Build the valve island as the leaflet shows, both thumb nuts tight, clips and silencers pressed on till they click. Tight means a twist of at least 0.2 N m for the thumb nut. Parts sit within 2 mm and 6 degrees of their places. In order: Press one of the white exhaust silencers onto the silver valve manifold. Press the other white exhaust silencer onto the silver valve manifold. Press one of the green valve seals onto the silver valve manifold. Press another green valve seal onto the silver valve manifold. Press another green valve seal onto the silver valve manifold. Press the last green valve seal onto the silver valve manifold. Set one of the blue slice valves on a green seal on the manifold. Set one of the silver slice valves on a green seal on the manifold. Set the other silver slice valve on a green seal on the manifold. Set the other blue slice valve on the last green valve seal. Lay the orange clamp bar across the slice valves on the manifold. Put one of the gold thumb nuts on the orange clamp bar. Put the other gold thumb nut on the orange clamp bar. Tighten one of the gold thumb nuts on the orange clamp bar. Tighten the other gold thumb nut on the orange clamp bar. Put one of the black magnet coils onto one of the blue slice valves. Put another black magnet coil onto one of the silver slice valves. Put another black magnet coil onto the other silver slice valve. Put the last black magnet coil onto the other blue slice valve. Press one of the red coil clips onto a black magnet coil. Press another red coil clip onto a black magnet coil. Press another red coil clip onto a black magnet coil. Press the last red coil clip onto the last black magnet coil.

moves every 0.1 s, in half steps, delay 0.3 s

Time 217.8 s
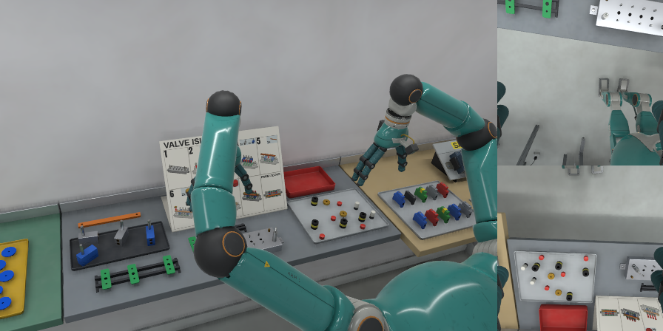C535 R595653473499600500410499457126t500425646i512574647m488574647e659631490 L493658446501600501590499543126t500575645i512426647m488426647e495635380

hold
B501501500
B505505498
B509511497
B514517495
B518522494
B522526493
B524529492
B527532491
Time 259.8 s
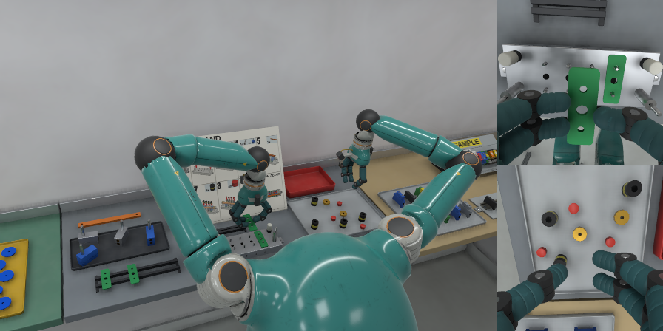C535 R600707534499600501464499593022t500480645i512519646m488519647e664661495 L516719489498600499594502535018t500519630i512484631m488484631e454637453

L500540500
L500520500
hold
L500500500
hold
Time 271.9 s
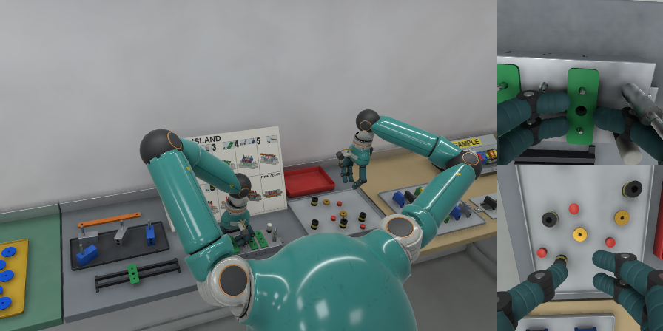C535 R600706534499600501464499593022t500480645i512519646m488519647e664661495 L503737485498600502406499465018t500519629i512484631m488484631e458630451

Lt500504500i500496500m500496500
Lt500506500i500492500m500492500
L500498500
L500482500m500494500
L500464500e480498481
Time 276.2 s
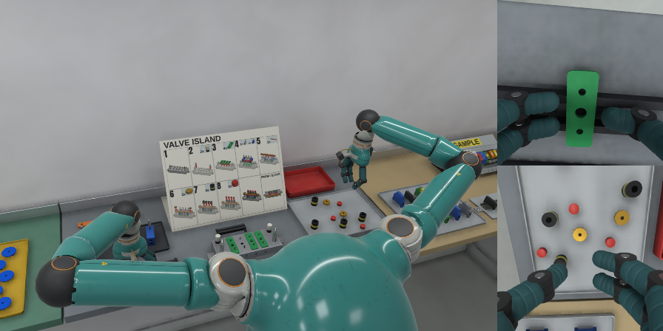C535 R600706534499600501464499593022t500480645i512519646m488519647e664661495 L432743456500600501407501462033t500526629i512476630m488476631e421665384

Li500505500m500505500
Lt500497500i500505500m500505500
Lm500504500
Lt500498501i500504501m500504501
Lt500500501i500504501m500499501
Lt500501500i500500501m500501500
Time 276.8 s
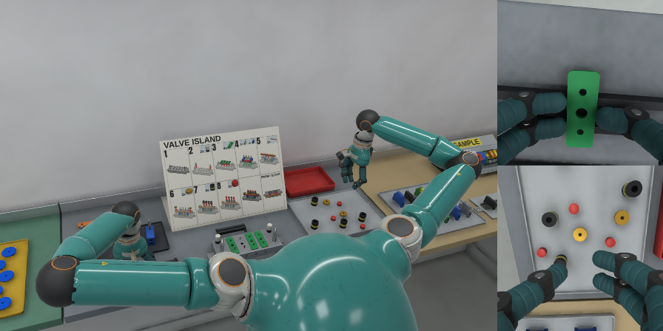C535 R600706534499600501464499593022t500480645i512519646m488519647e664661495 L432743456500600501407501462021t500520629i512482630m488482630e421665384

Lt500498499i500501499m500502499
hold
L498496499t500496499i500502499m500503499
L500488500t500497499
L500480500i500503499m500503499
L501476498t500497499
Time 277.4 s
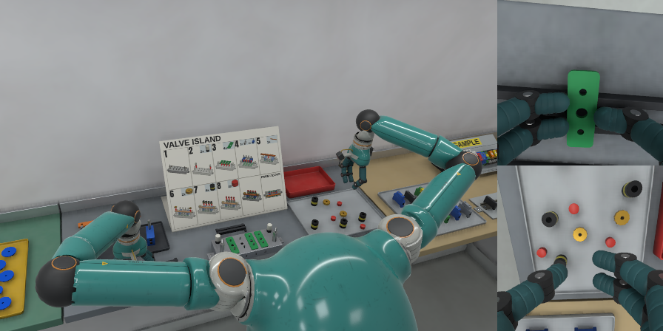C535 R600706534499600501464499593022t500480645i512519646m488519647e664661495 L432743456500600501407501462019t500520629i512484630m488484630e421665384

L501474498
L500476500
L500484500
hold
hold
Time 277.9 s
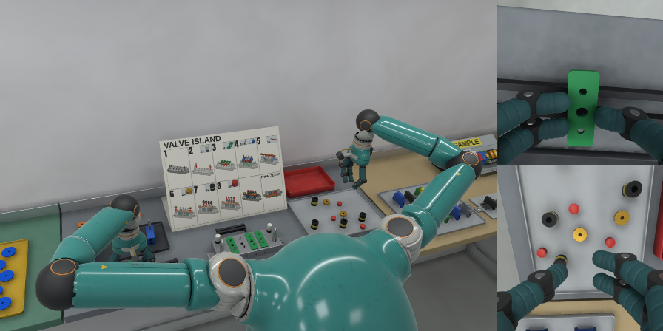C535 R600706534499600501464499593022t500480645i512519646m488519647e664661495 L432737455500600501407501462018t500519630i512484630m488484630e421665383

hold
L503480504
L513460506
L543454517
L574460530
L600472541
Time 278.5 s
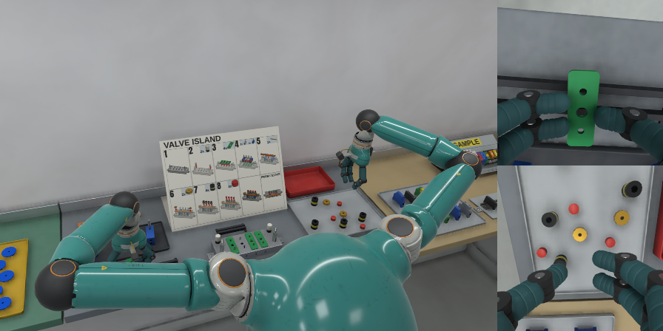C535 R600706534499600501464499593022t500480645i512519646m488519647e664661495 L432735455500600501407501462018t500519630i512484630m488484630e421665382

L613484547500502500500e503452593
L617490547e513444605
L617488547502502501500e526442611
L619490548
L619488548
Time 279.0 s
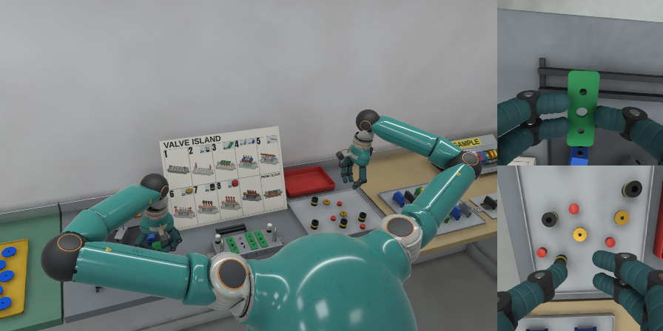C535 R600706534499600501464499593022t500480645i512519646m488519647e664661495 L453725464500600501407500463018t500519630i512484630m488484630e421658397

L619488548
L617490549500502500500e570456611
L616496546e582462605
L608506542500502500500e600450587
L582534532e605446563
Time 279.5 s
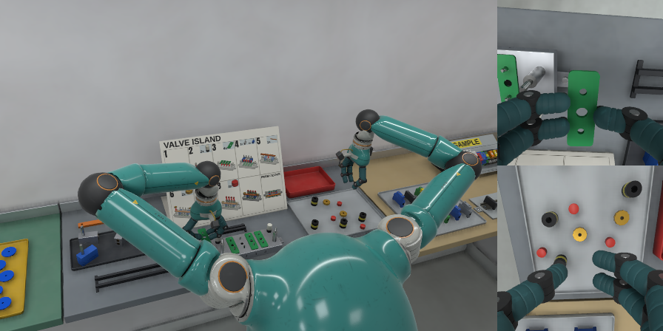C535 R600706534499600501464499593022t500480645i512519646m488519647e664661495 L485722477498600501407499464018t500519630i512484630m488484630e432644429

L554556522e596454545
L522558511e566474528
L504544504e539486517
L498524499e517494506
Le504496500
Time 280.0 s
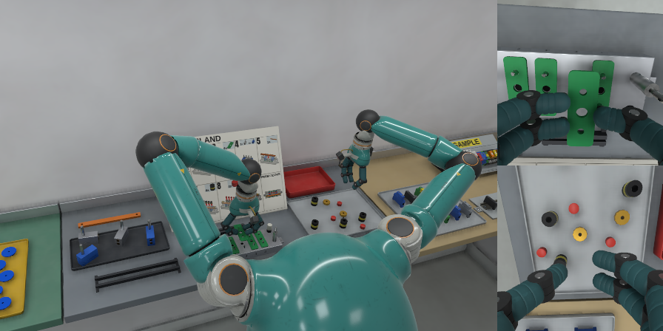C535 R600706534499600501464499593022t500480645i512519646m488519647e664661495 L510728487497600500406498465018t500519630i512484630m488484630e458631451

hold
hold
L502504501
L502506501
L502508501
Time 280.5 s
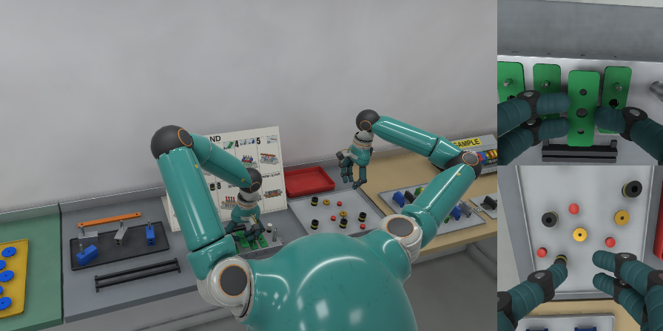C535 R600706534499600501464499593022t500480645i512519646m488519647e664661495 L510734487498600501406498465018t500519630i512484630m488484630e464629453

L500510500e509498504
L500512500t500496497i500502500e513496504
L500512500e512496504
hold
hold
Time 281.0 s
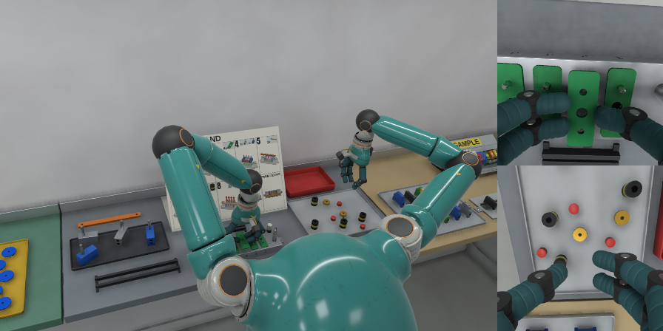C535 R600706534499600501464499593022t500480645i512519646m488519647e664661495 L511736488498600501406498465018t500519630i512484630m488484630e465630455

hold
Lt500498499i500501500
Lm500502500
Lt500499500m500501500
L500500500t500501500i500499500m500499500
Lt500502500i500497500m500497500
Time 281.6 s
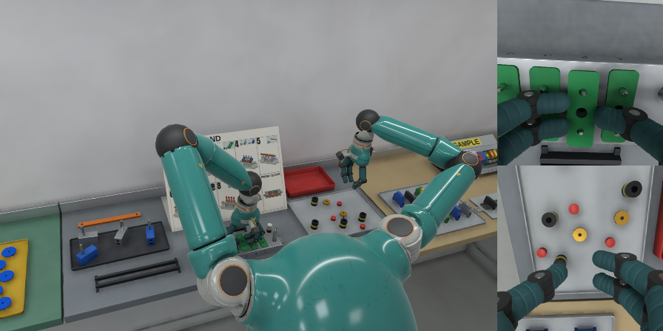C535 R600706534499600501464499593022t500480645i512519646m488519647e664661495 L511737488498600501406499465018t500519629i512484631m488484631e466629455

Lt500504500i500496500m500496500
Lt500505500i500494500m500495500
L500496500t500506500i500490500m500493500
L498480499t500504500i500490501m500493500
L490466502500504500500
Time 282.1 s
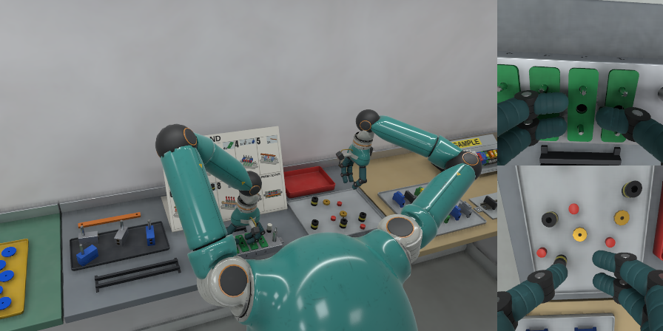C535 R600706534499600501464499593022t500480645i512519646m488519647e664661495 L510737488498600501406499465023t500522629i512482630m488481631e466629455

L468460502500520500500i500499500m500498500e445508471
L442462505500540500500e409536464
L411472509501560498500i500502500e393550450
L387478511500574500500
L377480510500580500500
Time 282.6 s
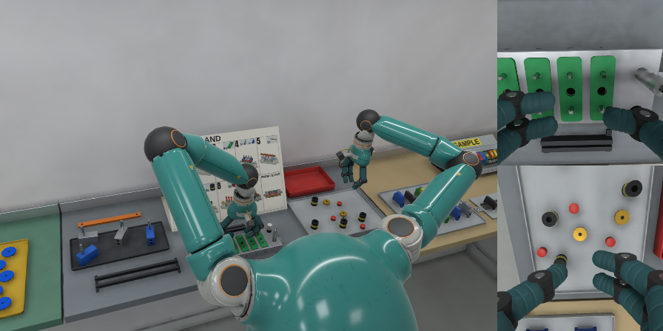C535 R600706534499600501465499593022t500480645i512519646m488519647e664661495 L508731488498600501404499471036t500527629i512473631m488474631e460629451

L377480510497582501500
L377480510497582501500
L378480511499580502500
L377480510499582502500e468524451
L378480511499580502500
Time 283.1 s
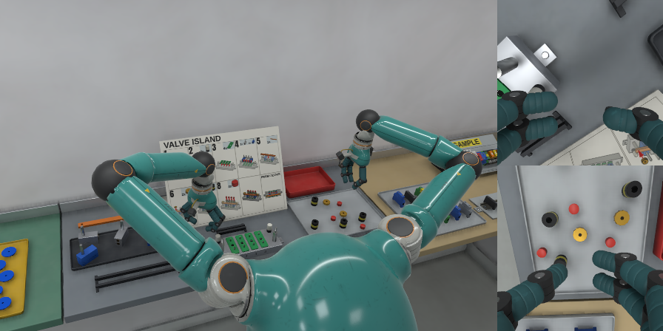C535 R600706534499600501464499593022t500480645i512519646m488519647e664661495 L478724490500600501407500536036t500527629i512474631m488474631e435641434

L390482510499574502500
L407488508499566502500
L439500506501544503500
L470512503501520503500
L490510502
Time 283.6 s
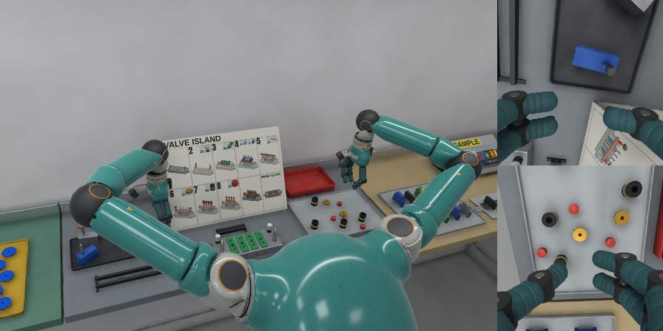C535 R600706534499600501464499593022t500480645i512519646m488519647e664661495 L443718493501600500460500592036t500527629i512474631m488474631e426649421

L499504502500502500500
hold
hold
hold
Lt500505506i500494505m500495505
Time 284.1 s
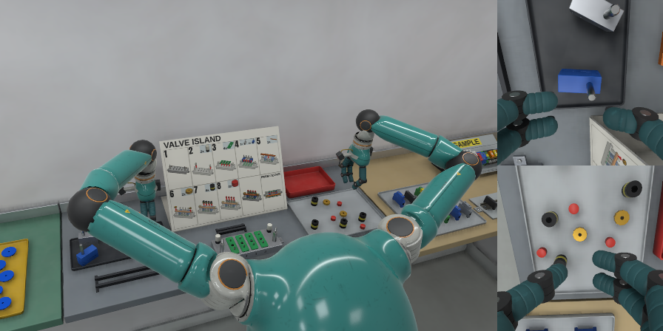C535 R600706534499600501464499593022t500480645i512519646m488519647e664661495 L437720493500600500475500597036t500527629i512474631m488474631e425651420

Lt500519515i500480514m500480514
Lt500535517i500463516m500463516
Lt500535510i500460509m500460509
Lt500528501
Lt500515498i500488499m500488499
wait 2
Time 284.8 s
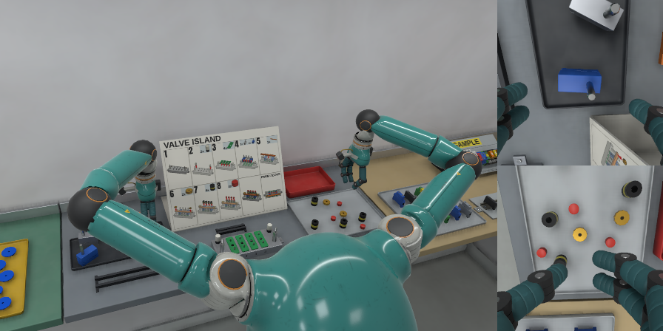C535 R600706534499600501464499593022t500480645i512519646m488519647e664661495 L437720493500600500475500597105t500560648i512438648m488438648e425651421

L500510500t500496500i500504500m500504500
L500522500t500488500i500512500m500512500
L500530500500498500500t500489500i500511500
L500528500t500491499i500510499m500510499
L498528499t500493499i500510499m500510499
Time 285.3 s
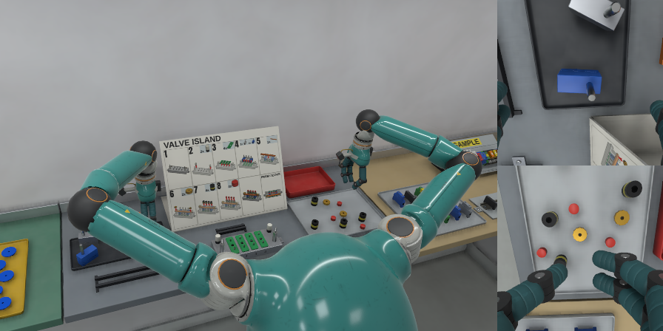C535 R600706534499600501464499593022t500480645i512519646m488519647e664661495 L437721494500600500475500597125t500572646i512429647m488429647e425651421

L498528499t500494500i500511500m500511500e501502507
L500530500t500494500i500512500m500512500
L502532501t500494500i500512500m500512500
L501532498t500493500i500505500m500505500
L500528500t500492500i500505500m500505500
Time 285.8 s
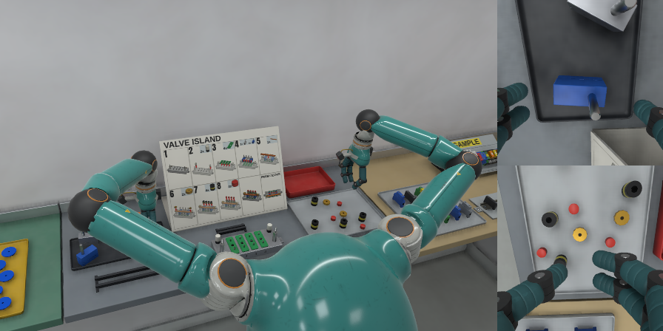C535 R600706534499600501464499593022t500480645i512519646m488519647e664661495 L437729493500600500474500596093t500557646i512447647m488447647e425653422

L500516500t500491500
L500506500t500502500i500502500m500502500
Lt500499500i500505500m500505500
Lt500497500i500501500m500501500
hold
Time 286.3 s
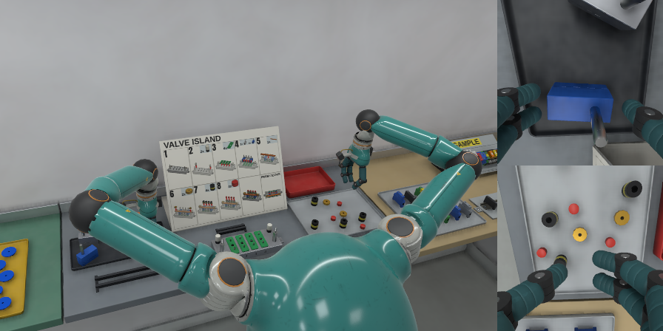C535 R600706534499600501464499593022t500480645i512519646m488519647e664661495 L437736493500600500474500596072t500546646i512457647m488457647e424655423

Lt500496500i500503500m500503500
L500500500t500495500i500505500m500505500
L500502500t500495500
Lt500495500i500505500m500505500
Lt500495500i500505500m500505500
Lt500495500i500505500m500505500
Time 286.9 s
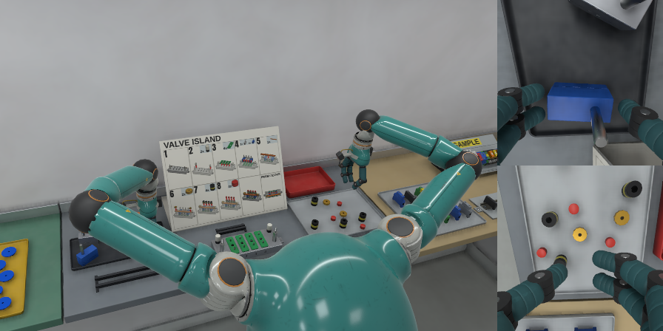C535 R600706534499600501464499593022t500480645i512519646m488519647e664661495 L437736493500600500474500596064t500543646i512461647m488461647e424655423

Lt500495500i500505500m500505500
Lt500497500i500502500m500502500
Lt500492499i500505499m500505499
Lt500487497i500509498m500509498
Lt500486497i500510498m500510498
Lt500485497i500512498m500512498
L500496500t500486497
L500478500
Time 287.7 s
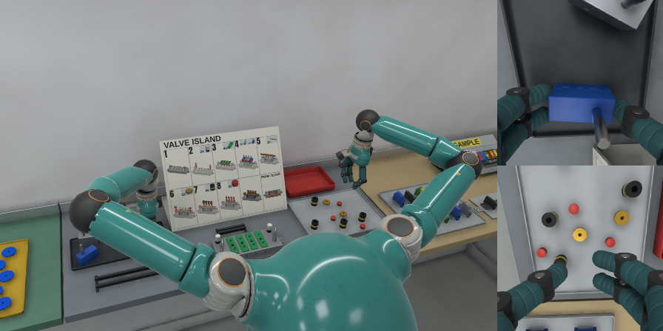C535 R600706534499600501464499593022t500480645i512519646m488519647e664661495 L437736493500600500474500596051t500535646i512467647m488467647e424655423

L500458500
L500452500
L500460500
L500476500
hold
hold
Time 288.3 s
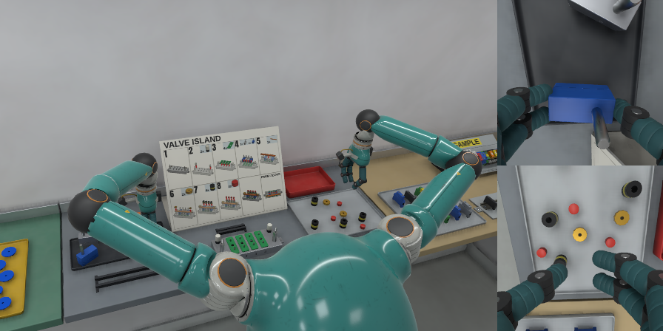C535 R600706534499600501464499593022t500480645i512519646m488519647e664661495 L437729493500600501474499596051t500535646i512467647m488467647e424654422

hold
L504480500
L515464501
L547464501500498500500e511478505
L580476500500496500500e516474517
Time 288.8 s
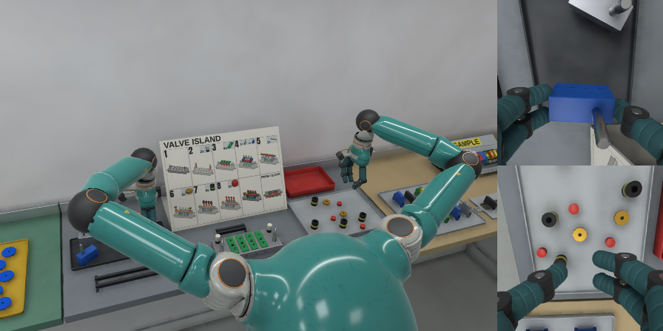C535 R600706534499600501464499593022t500480645i512519646m488519647e664661495 L437726493500600500474500596051t500535646i512467647m488467647e425653421

L606488499500496500500e520476528
L617496498500496500500e524476537
L622498498e531476546
L623498500501496498500e536476553
L622500498e543474557
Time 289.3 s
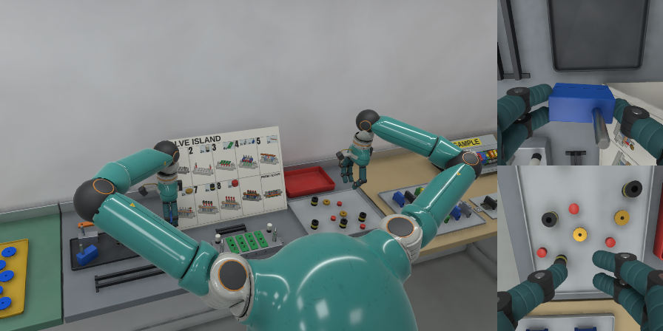C535 R600706534499600501464499593022t500480645i512519646m488519647e664661495 L456719493500600501471499596051t500535646i512468647m488467647e428648424

L622500498499496497500e552472561
L621500499e558474562
L621498499501496498500e566474561
L622500498e575476561
L619500498501496498500
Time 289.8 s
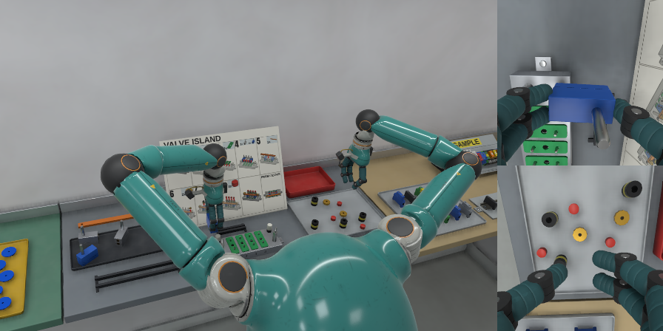C535 R600706534499600501464499593022t500480645i512519646m488519647e664661495 L489719493500600500468500595051t500535646i512468647m488467647e439640439

L607508499
L588518499500498500500
L554528500
L521530499
L503520499
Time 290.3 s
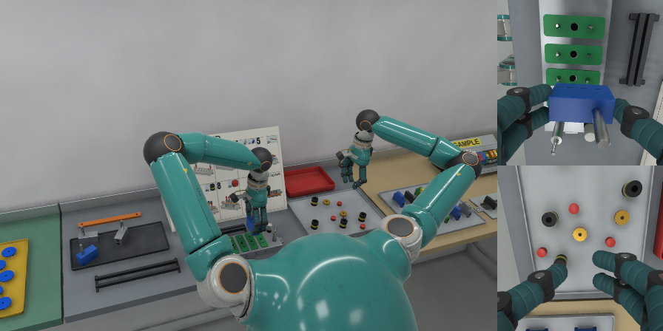C535 R600706534499600501464499593022t500480645i512519646m488519647e664661495 L520720493500600501465499594051t500535646i512468647m488467647e459635455

hold
L500500500501500498500
L499498502
hold
L500502500
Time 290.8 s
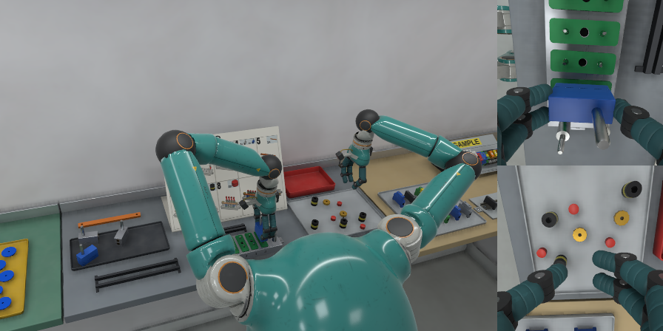C535 R600706534499600501464499593022t500480645i512519646m488519647e664661495 L525725493500600501465499594051t500535646i512468647m488467647e465636461

L500506500500498500500
L500510500
L500510500
L501514498
L501516498
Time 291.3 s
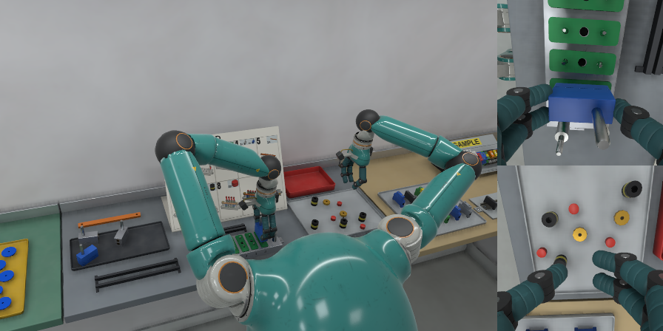C535 R600706534499600501464499593022t500480645i512519646m488519647e664661495 L525726493501600501464499593051t500535646i512468647m488467647e465637461

hold
L499502502
hold
hold
hold
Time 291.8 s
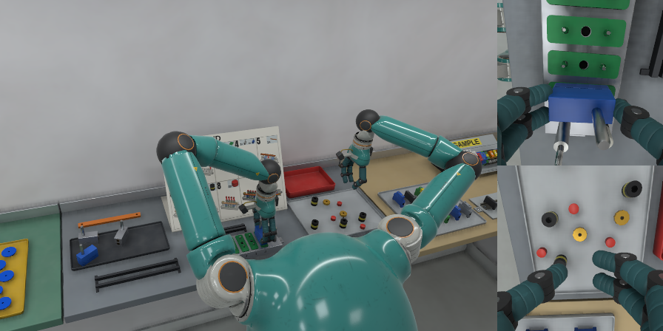C535 R600706534499600501464499593022t500480645i512519646m488519647e664661495 L525729493501600501464499593051t500535646i512468647m488467647e465638462

hold
Lt500493499i500506499m500506499
L500498500t500501500i500501500m500501500
Lt500501500i500498500m500498500
Lt500502500i500497500m500497500
Lt500503500i500496500m500496500
L500496500t500506500i500493500m500493500
L497480501t500504500
L489464499500498500500
L463454498500488500500
L430456497500476500500e450480448
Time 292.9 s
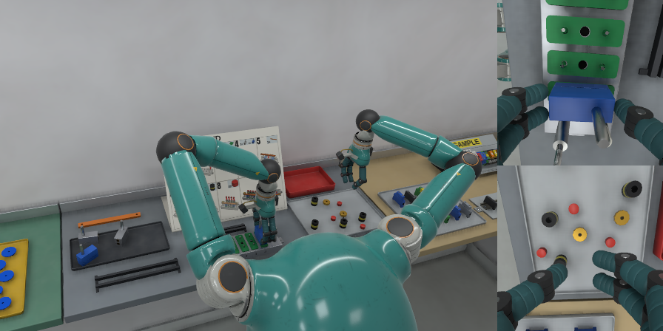C535 R600706534499600501464499593022t500480645i512519646m488519647e664661495 L525729493501600501464499593061t500540646i512463647m488463647e465638462

L399472497500468500500e433490438
L380488494500462500500e425502432
L373498495499460502500
L373498495499460502500
L374500494497460501500e426538432
